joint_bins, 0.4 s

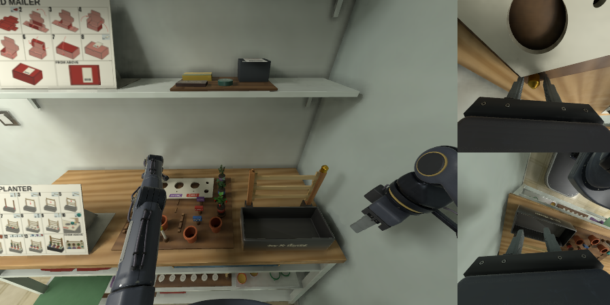R joints 13 -22 -3 105 -14 84 -43, 274 -358 333, 15 7 -99, -43 90 0, 41. L joints 9 81 -50 19 8 58 48, 734 473 25, 25 43 -87, -87 49 0, 41. Torso joints 550. Base. Camera 60 -1 720, 81 -1 -59, -1 -100 0

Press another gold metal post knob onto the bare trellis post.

128 128 128 128 128 128 128 96 129 129 128 126 128 129 128 2 128 128 128 128
